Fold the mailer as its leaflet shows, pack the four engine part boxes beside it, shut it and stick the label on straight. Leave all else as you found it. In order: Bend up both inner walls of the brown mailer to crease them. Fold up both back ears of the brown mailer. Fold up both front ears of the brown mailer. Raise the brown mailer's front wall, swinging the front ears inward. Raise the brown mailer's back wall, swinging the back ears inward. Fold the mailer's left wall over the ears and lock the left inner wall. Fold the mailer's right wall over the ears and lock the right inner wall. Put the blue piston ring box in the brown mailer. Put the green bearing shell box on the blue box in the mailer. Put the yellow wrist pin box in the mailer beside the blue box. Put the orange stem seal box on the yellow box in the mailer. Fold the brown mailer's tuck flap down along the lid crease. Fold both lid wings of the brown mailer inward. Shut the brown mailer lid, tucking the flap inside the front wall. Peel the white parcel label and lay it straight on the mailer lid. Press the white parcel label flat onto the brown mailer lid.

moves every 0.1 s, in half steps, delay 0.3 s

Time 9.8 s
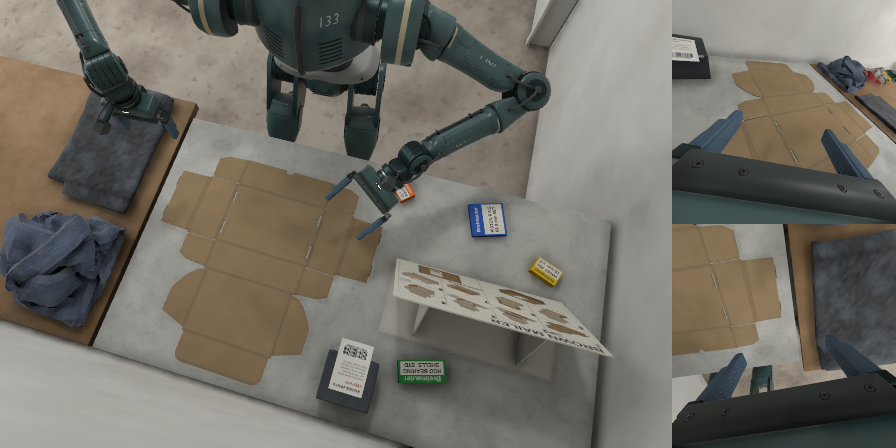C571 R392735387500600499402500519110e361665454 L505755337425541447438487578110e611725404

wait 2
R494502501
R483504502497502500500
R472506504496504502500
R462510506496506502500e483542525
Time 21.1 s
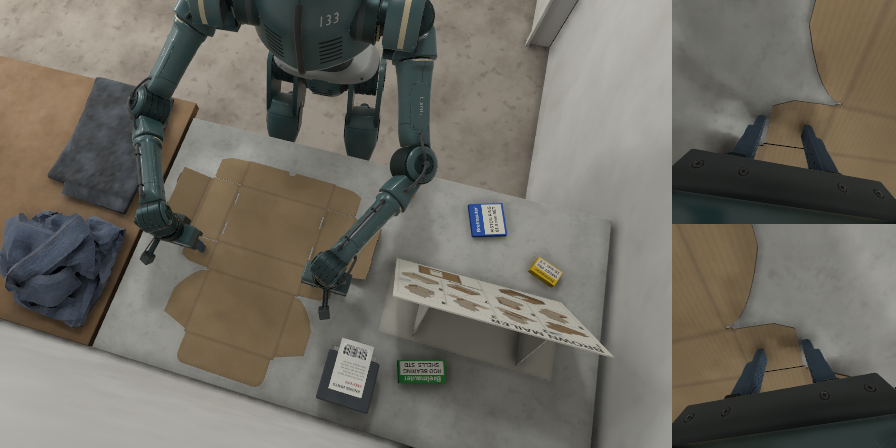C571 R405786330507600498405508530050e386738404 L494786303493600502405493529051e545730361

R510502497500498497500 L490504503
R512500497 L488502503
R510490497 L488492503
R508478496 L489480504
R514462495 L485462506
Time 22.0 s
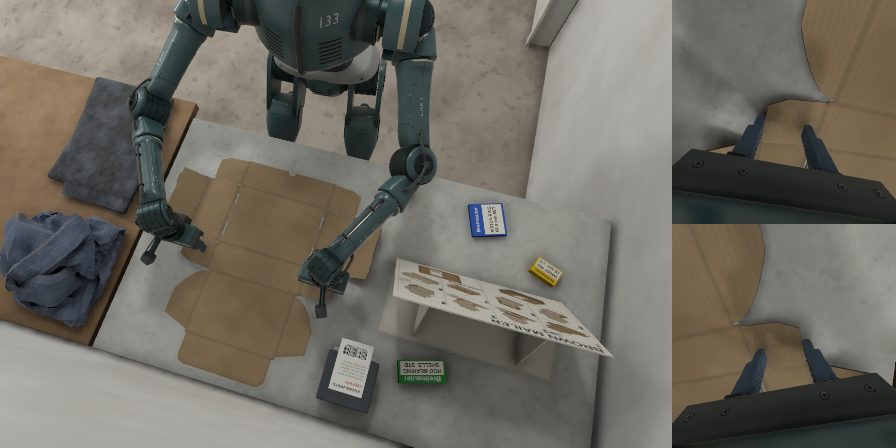C571 R407782329507600498405507530051e387737403 L492783303493600502404493529052e544729360

R493532502495500486500 L507532498503498515500e515510504
R507520498498500493500 L493520502503500510500e503504502
R514504495500500497500 L488504503
R516494495 L484494505
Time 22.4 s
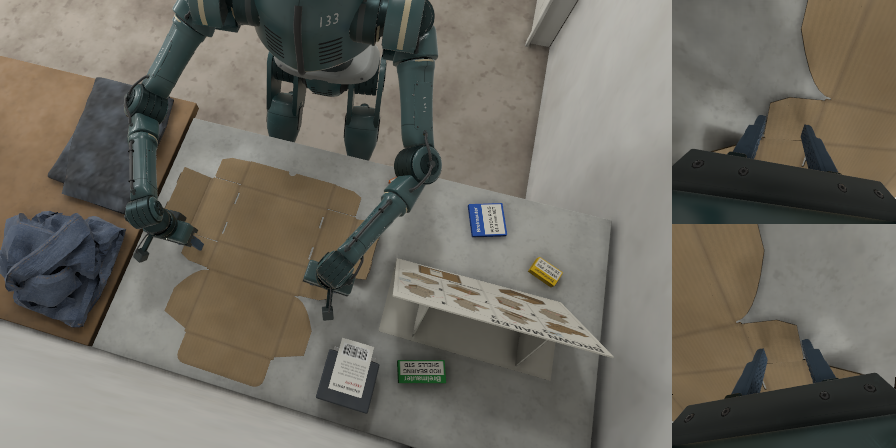C571 R405783330517598495406518529050e384738406 L494783303484599505406483529051e547731361

R511484496500500497500 L486484505
R515472497498500493500 L484472505501500506500
R519464495496498489500 L480464507503500510500
R526462492494498485500 L471460508505502516500
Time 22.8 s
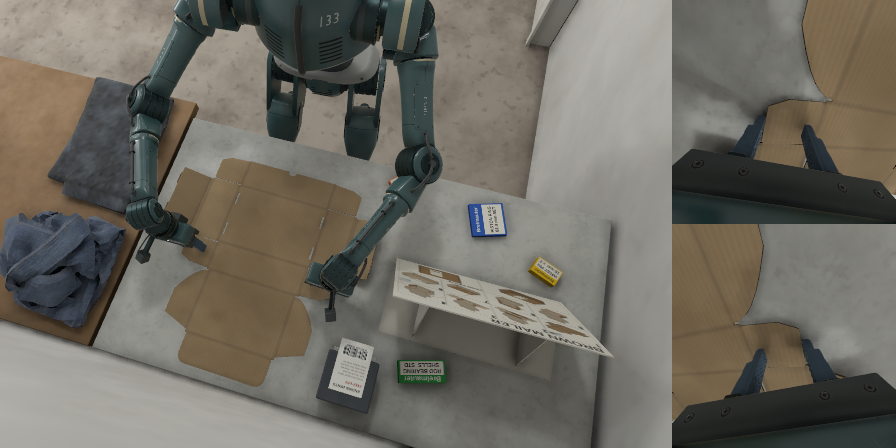C571 R407785330519598494407520529051e385739407 L493785303480598506406480529052e548731361

R534460488493500482500 L464460510507502520500
R544462486494500478500 L456462514507502520500
R545466484496500479488 L453466515507500520487
R543470487497500488500 L453468515
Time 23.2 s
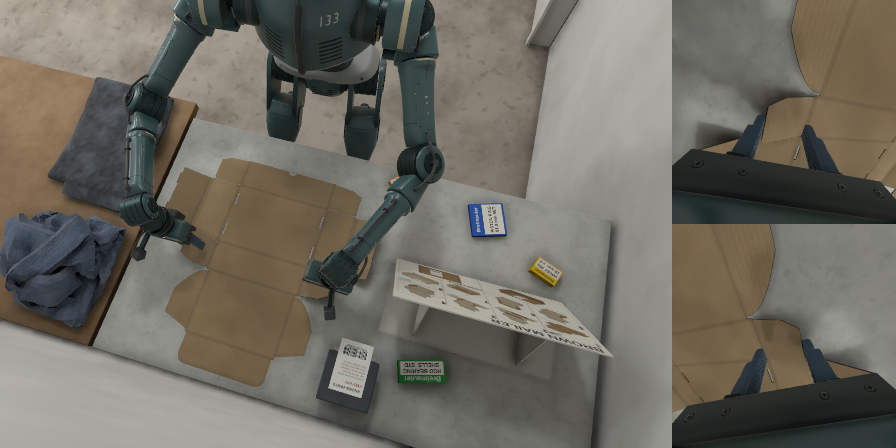C571 R408778329524597492408525529051e384738406 L491778304476597507407475528052e549729360

R543474487496500495476 L456474514501500506480
R545486487 L453486515
R548498484 L451498515
R553514483 L448514515
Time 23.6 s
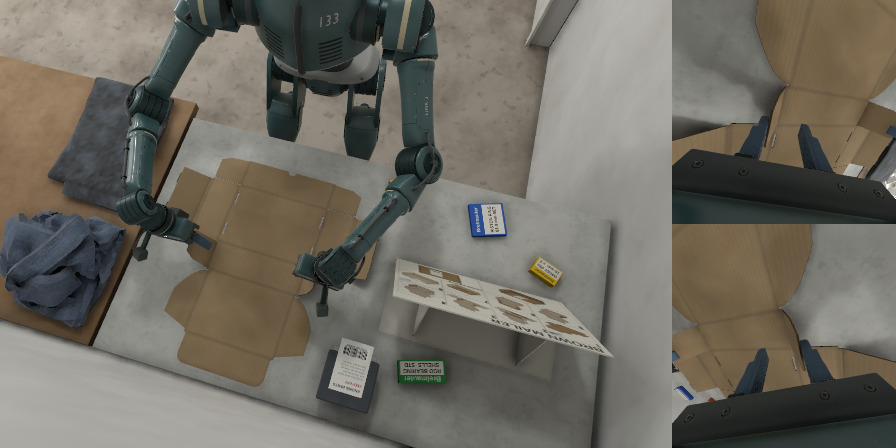C571 R417770326536593490411537528041e386737404 L482770306465593511411463527038e547729360

R555526484 L446526514
R547538488 L453538515
R539544489 L462544514
R527548491 L473548509
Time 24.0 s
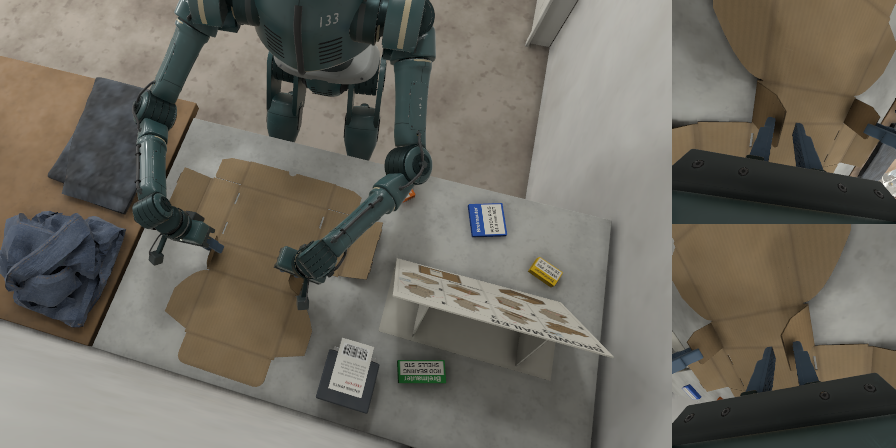C571 R427770323536592489412538527026e392738400 L472770310464593511411462527027e541729360

R519544495e512508497 L480546507
R510534497 L489534504
R504514501 L498514503
R496472512502500504500 L511472506500500497500
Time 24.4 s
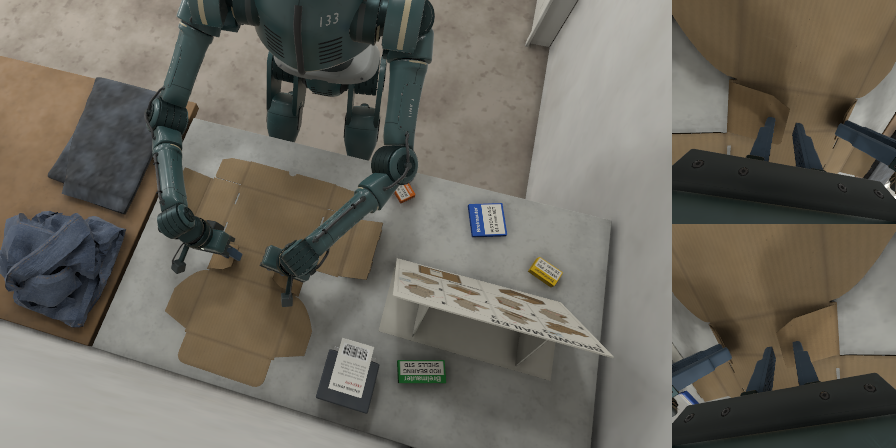C571 R436779320536592489412538527026e398741398 L463779312464593511411462527026e534732362

R486434527504500508524 L526434515499500492524e539482485
R478416549501500511500 L545416530497500488500
R476428570503500512500 L559428548497500488500
R477448583505500514500 L566450558497500488500
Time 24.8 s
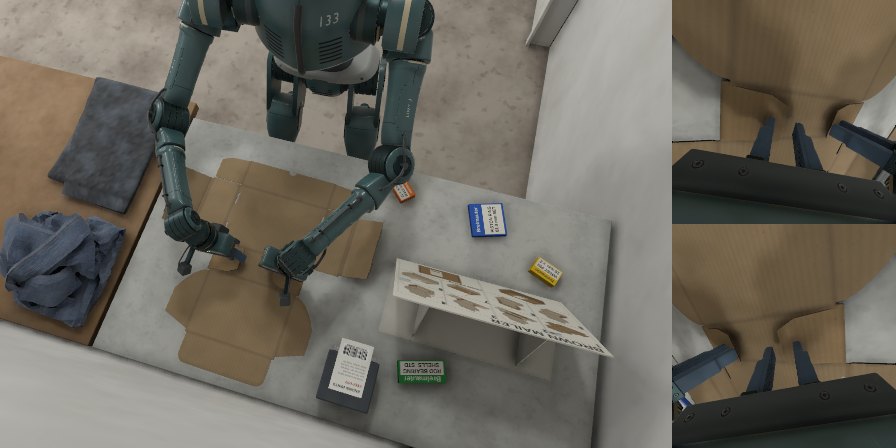C571 R437781321535593489411537528026e398741398 L462781313465593511411463527026e533733362

R478466591506500515500e440484539 L573468566498500486500
R477490599506500512500e428474551 L575490570498500486500
R475510602504500511500e431480560 L575510573497502488500
R476520603505500509500e444494566 L575520573499502489500
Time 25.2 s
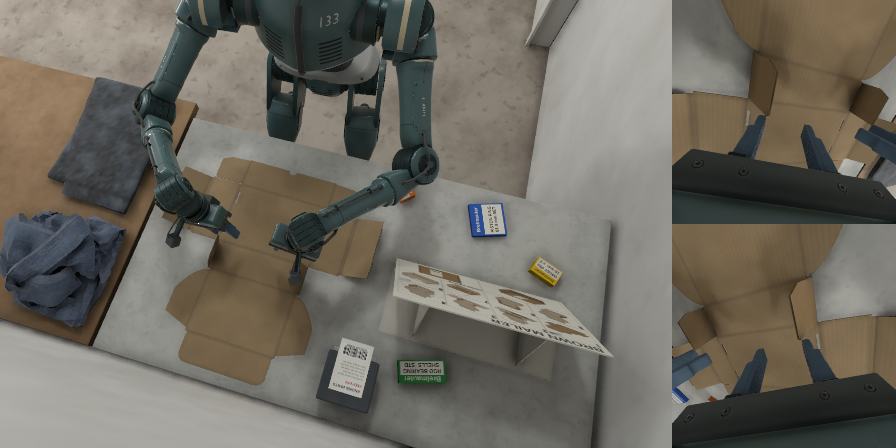C571 R432765335526596491408528528050e388739404 L474765322473596507408472528050e548731361

R478524601505500509500e455500569 L576522571500500490500
R479524600505500509500 L576524571499500489500
R478524601504498508500 L575524573497500490500
R478524601503498510500 L574524572497500490500
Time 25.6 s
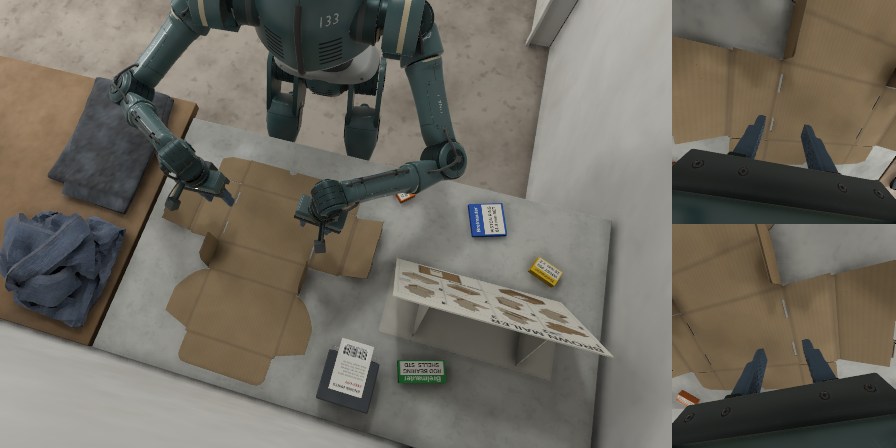C571 R428766357518598494406519529050e374736416 L490766338482598505406482529050e565735366

R480524595504500511500 L570522566499500492500
R488514559 L544514541500500493500
L515506514
hold
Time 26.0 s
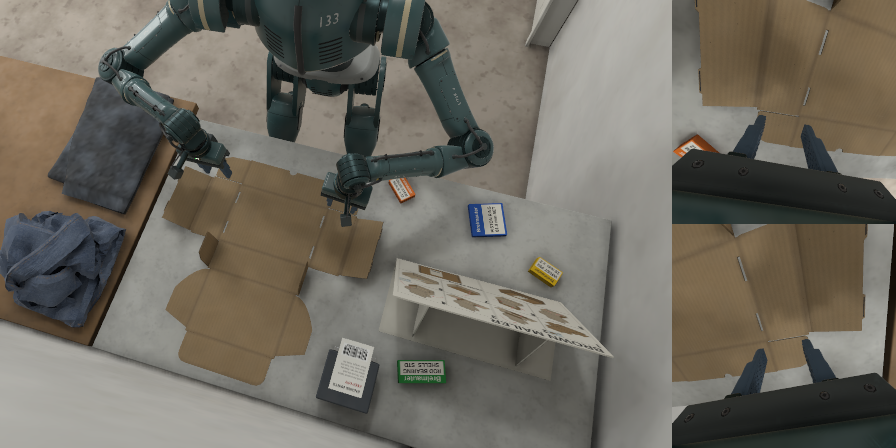C571 R423771379510599496405511529050e365734432 L506771353489599502405489529050e581737375

hold
R503536502 L502534501
R505570506 L500568503
R505570506 L499570504
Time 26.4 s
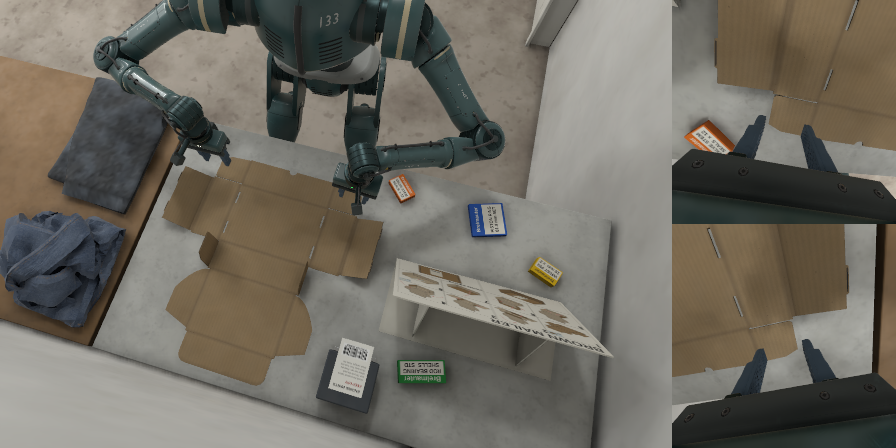C571 R421773386508600497405508529050e363733437 L512773359492600502405492529050e586736379

R505550504 L498550503
R510526500 L495526504
R512508497 L489506504
R511500496
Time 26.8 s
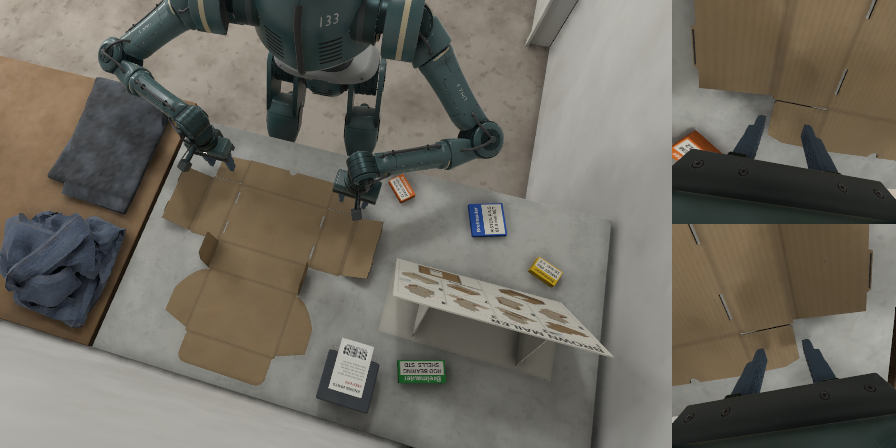C571 R422783387508600498405508529050e364736440 L512784359493600503405492529050e586740382

L493502502
hold
hold
R504500498 L493500502
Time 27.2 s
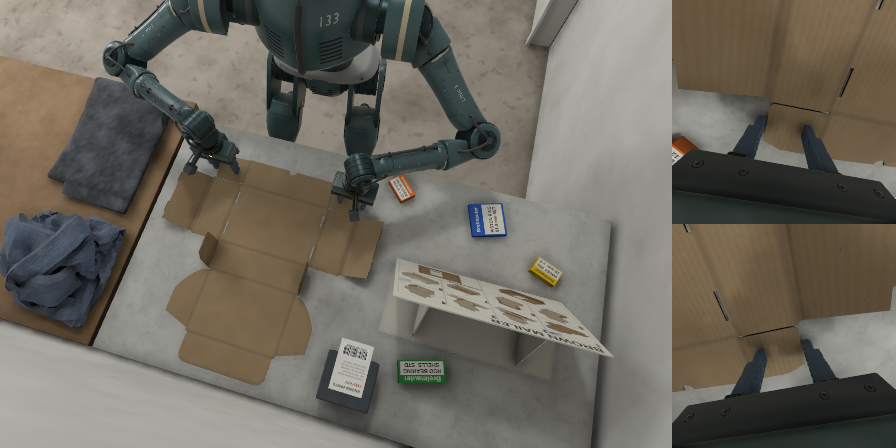C571 R424787387507600498405508529050e366738439 L511787360493600502405493529051e585741382

R507498498 L490498503
R507488498 L490488503
R510476497 L490476503
R514464495 L486464505
